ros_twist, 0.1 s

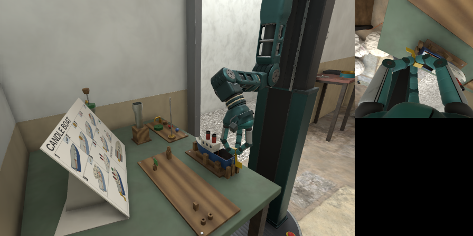R 343 93 113, 1 4 -100, -1 -100 -4, 6, tips 0 -8 151, 12 7 152, -11 6 152. Base. Camera 811 435 460, -52 -77 -38, -82 57 -3

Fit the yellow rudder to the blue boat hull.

twist: {linear: {x: 0.003, y: 0.006, z: -0.007}, angular: {x: -0.13, y: -0.01, z: -0.09}}
gripper: {position: 0.000}
thumb: {thumb_x: 0.000, thumb_y: 0.000, thumb_z: 0.000}
index: {index_x: -0.001, index_y: -0.010, index_z: -0.002}
middle: {middle_x: 0.009, middle_y: -0.009, middle_z: 0.000}
cmd_vel: {linear: {x: 0.000, y: 0.000}, angular: {z: 0.00}}
